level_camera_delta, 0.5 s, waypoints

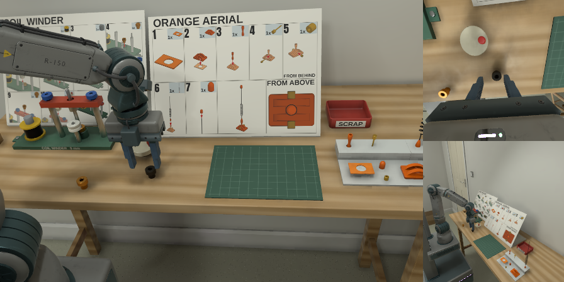R -194 527 659, 1 100 1, 99 -1 -12, 46. Camera 572, -5 59 81, 100 9 0

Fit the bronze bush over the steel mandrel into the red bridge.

R372487480
